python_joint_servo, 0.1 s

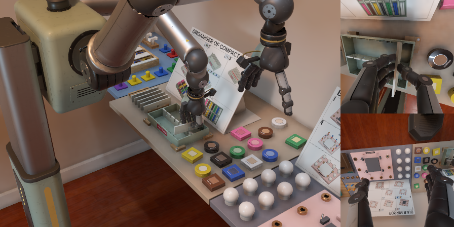R joints 3 137 -3 107 -73 45 22, 390 -502 425, 0 0 -100, 0 100 0, 126, tips 0 -75 145, 23 74 147, 0 74 147, -23 74 147. L joints 95 -18 -122 78 -73 9 -85, 459 -64 69, 7 26 -96, 1 -97 -26, 0, tips 0 7 142, 23 -9 147, 0 -9 147, -23 -8 147. Torso joints 781. Base. Camera -323 -1212 1020, 43 72 -55, 85 -53 -3
right.servo_j([0.055, 2.396, -0.059, 1.875, -1.276, 0.781, 0.377])
right.gripper.move(0.126)
right.move_thumb(0.000, -0.075, 0.145)
right.move_index(0.023, 0.074, 0.147)
right.move_middle(0.000, 0.074, 0.147)
right.move_ring(-0.023, 0.074, 0.147)
left.servo_j([1.666, -0.316, -2.138, 1.360, -1.271, 0.161, -1.476])
left.gripper.move(0.000)
left.move_thumb(0.000, 0.007, 0.142)
left.move_index(0.023, -0.009, 0.147)
left.move_middle(0.000, -0.009, 0.147)
left.move_ring(-0.023, -0.008, 0.147)
torso.move(0.781)
base.move(0.000, 0.000, 0.000)

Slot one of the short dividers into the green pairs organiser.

left.servo_j([1.667, -0.315, -2.139, 1.370, -1.270, 0.147, -1.464])
left.move_thumb(0.000, -0.014, 0.131)
left.move_index(0.023, 0.007, 0.139)
left.move_middle(0.000, 0.007, 0.139)
left.move_ring(-0.023, 0.007, 0.139)
